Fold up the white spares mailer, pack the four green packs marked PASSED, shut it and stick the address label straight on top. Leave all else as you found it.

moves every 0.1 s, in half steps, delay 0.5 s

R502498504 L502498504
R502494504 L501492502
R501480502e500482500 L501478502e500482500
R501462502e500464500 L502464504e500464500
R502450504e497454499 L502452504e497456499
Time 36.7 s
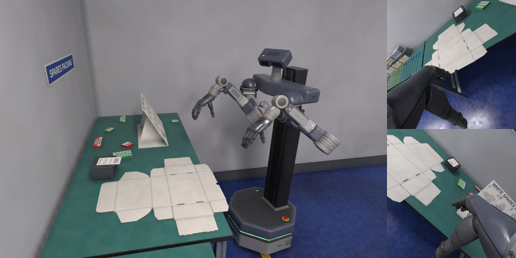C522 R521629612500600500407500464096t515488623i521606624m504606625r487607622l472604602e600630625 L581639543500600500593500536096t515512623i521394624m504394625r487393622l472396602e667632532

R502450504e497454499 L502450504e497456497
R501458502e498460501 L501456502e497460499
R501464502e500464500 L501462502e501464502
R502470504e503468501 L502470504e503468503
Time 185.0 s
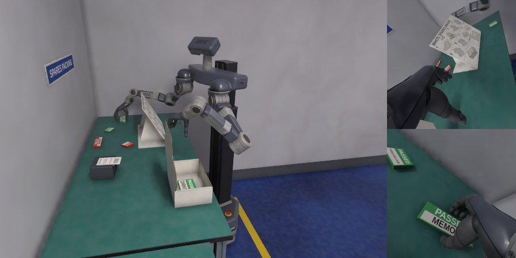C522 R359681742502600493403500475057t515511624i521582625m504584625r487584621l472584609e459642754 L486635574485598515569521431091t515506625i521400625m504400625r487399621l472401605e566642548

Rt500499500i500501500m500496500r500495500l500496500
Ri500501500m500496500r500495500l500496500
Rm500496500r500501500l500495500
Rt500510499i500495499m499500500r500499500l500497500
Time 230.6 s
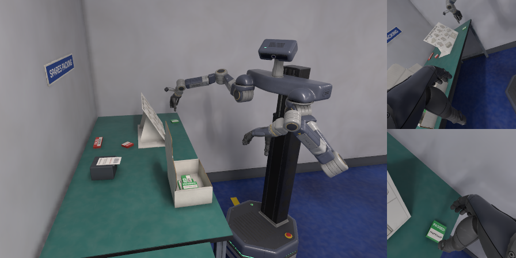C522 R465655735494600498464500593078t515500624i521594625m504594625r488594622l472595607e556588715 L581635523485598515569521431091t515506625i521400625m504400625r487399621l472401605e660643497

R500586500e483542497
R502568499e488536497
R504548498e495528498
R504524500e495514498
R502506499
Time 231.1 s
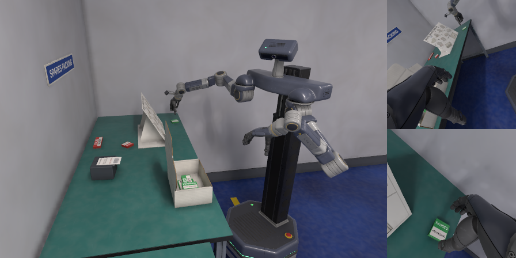C522 R465664735494600498464500593078t515500624i521594625m504594625r488594622l472595607e554593715 L581635523485598515569521431091t515506625i521400625m504400625r487399621l472401605e660643497

hold
hold
R502498499
hold
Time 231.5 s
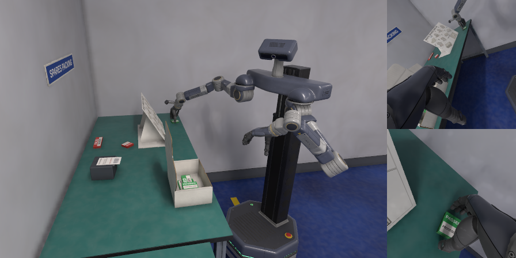C522 R464680735494600498464500593078t515500624i521594625m504594625r488594622l472595607e552601715 L581635523485598515569521431091t515506625i521400625m504400625r487399621l472401605e660643497

Rt500505500i500495500m500495500r500495500l500496502
hold
Ri500495500m500495500r500495500
Rt500504500i500495500m500495500r500495500l500493501
Rt500504500i500495500m500495500r500495500
Rt500504500i500495500m500495500r500495500l500495500
Rt500504500i500495500m500495500r500495500l500496500
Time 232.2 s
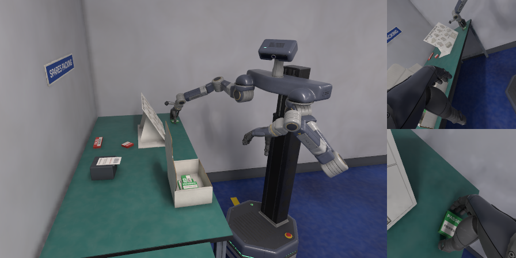C522 R464681735494600498464500593076t515501624i521593625m504593625r488593622l472594607e551602715 L581635523485598515569521431091t515506625i521400625m504400625r487399621l472401605e660643497

Rt500504500i500495500m500495500r500495500l500496500
Rt500504500i500495500m500495500r500495500l500495500
Rt500504500i500495500m500495500r500495500l500496500
Rt500499500i501500500m500495500r500495500l500496500
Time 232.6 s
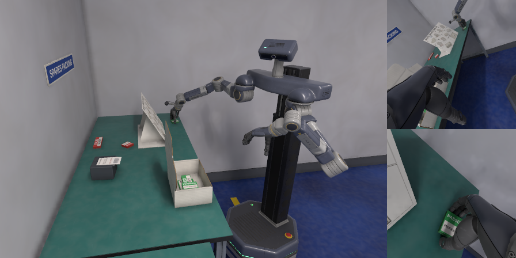C522 R464681735494600498464500593064t515507624i521586625m504586625r488586622l472586609e551602715 L581635523485598515569521431091t515506625i521400625m504400625r487399621l472401605e660643497

Rt500505500i500498500m500499500
Rt500516498i500494499m500499499r500499500
Rt501525496i500489498m500497499r500498500
R502486499t501525496m500495499
